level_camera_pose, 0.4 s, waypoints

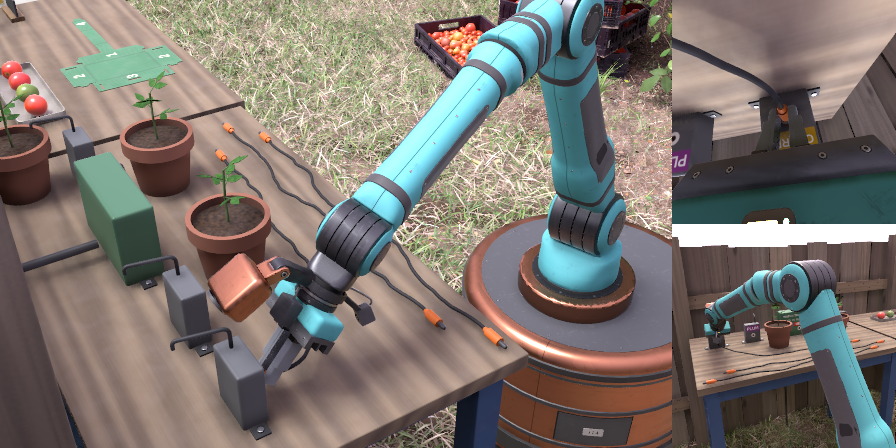R -114 810 825, -55 76 -33, 52 0 -86, 13. Camera 1661, -1 57 82, 100 2 0
R471702456445576467552500414013

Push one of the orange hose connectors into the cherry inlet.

R472702456445577467552500414030
